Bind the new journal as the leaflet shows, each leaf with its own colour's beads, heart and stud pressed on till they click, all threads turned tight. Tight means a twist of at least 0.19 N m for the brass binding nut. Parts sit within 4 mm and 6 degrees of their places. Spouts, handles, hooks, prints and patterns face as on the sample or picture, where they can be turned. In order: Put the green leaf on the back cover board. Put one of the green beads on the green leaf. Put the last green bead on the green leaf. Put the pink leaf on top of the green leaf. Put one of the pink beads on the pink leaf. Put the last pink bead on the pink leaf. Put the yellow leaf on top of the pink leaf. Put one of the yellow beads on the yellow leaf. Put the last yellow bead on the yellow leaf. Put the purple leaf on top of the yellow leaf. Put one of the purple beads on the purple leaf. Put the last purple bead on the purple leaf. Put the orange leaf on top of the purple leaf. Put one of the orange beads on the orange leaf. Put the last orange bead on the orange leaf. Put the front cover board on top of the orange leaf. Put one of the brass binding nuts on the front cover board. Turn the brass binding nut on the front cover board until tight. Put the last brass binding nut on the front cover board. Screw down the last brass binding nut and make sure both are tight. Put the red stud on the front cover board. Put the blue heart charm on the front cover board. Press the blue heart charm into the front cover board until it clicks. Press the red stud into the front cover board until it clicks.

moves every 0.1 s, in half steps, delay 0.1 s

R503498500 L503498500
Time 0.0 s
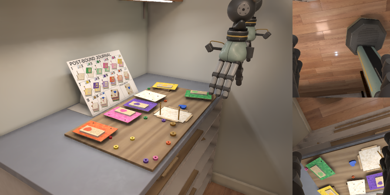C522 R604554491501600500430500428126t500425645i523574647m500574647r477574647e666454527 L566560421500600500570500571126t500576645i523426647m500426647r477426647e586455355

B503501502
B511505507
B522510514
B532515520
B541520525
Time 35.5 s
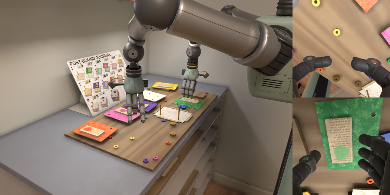C522 R562614547501600500449500414059t500459645i523536647m500536647r477536646e616508585 L487596450500600500485500599028t500524629i523398629m500478631r477397629e504501383

Rt500501500i500499500m500499500r500499500
R501498499500500500500t500502500
R501498499t500501500i500500499m500500499r500500501
R501502499t500502500m500501500r500501500
R501518496i500501500m500501500
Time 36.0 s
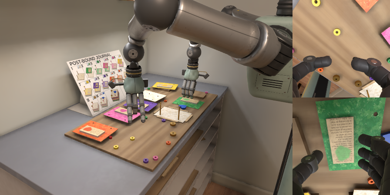C522 R562614547500600499449500414056t500461645i523535646m500535646r477536647e617509585 L487596450500600500485500599028t500524629i523398629m500478631r477397629e504501383

R503536494
R503536497
R501528499
R501514499
hold
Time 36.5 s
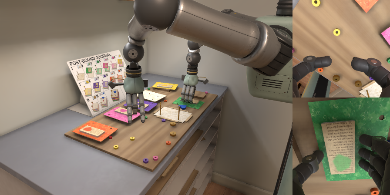C522 R562622547500600499449500414056t500462645i523536647m500536647r477536647e614513585 L487596450500600500485500599028t500524629i523398629m500478631r477397629e504501383

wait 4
R503498500
hold
hold
hold
R501500499503498500500t500504500i500496500m500497500r500497500
Rt500507500i500493500m500493500r500493500
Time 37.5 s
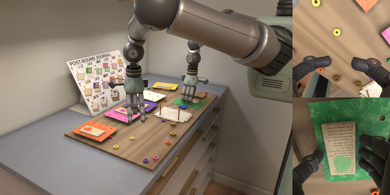C522 R562622547500600500449500414056t500462645i523536647m500536647r477536647e614513585 L487596450500600500485500599028t500524629i523398629m500478631r477397629e504501383

Rt500510500i500490500m500490500r500490500
Rt500502500i500499500m500499500r500499500
Rt500505499i500498500m500498500r500499500
Rt500505498i500499499r500499499
Rt500507498i500497499m500496499r500497499
Rt500506499i500496499
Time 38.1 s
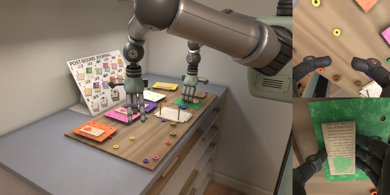C522 R562622547500600501450501414043t500469645i523530646m500530646r477530646e614513585 L487596450500600500485500599028t500524629i523398629m500478631r477397629e504501383

hold
Ri500497500
R501494499
R501486499
R501478501
R503472500
R501470499
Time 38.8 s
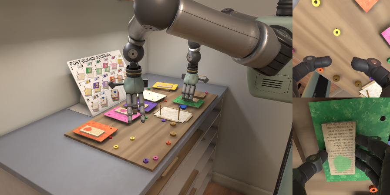C522 R562618547500600501450501414043t500469645i523530647m500530646r477530646e615511585 L487596450500600500485500599028t500524629i523398629m500478631r477397629e504501383

R501472499
R503482500
hold
hold
hold
R513498518
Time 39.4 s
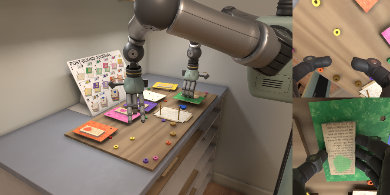C522 R563614547500600501450501414043t500469645i523530647m500530646r477530646e616509585 L487596450500600500485500599028t500524629i523398629m500478631r477397629e504501383

R527496538
R534496551e555498516
R538496555e554500511
R538496558499500499500e558504513
R538496555e555508510
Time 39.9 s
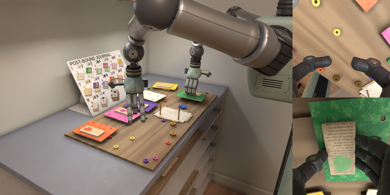C522 R571614560501600500450500413043t500469645i523530647m500530646r477530646e630510589 L487596450500600500485500599028t500524629i523398629m500478631r477397629e504501383

R535498552500502500500e552508507
R532500547
R521502533
R514504520
R508510509
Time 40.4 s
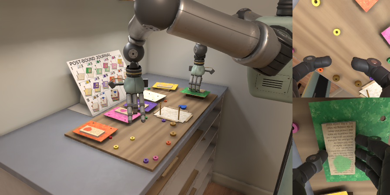C522 R577614571500600500449500414043t500469645i523530647m500530646r477530646e641512590 L487596450500600500485500599028t500524629i523398629m500478631r477397629e504501383

R504514504
R501516501
R501514499
R503508497
hold
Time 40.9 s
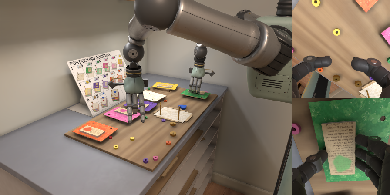C522 R578618572501600500449500414043t500469645i523530647m500530646r477530646e641514591 L487596450500600500485500599028t500524629i523398629m500478631r477397629e504501383

hold
Rt500504499r500498500
Rt500501500i500499500m500499500r500499500
Rt500499500i500501500m500501500r500501500
R501496499
R501486499t500499500i500501500m500501500r500501500
R500476497t500499500i500502500m500501500r500502500
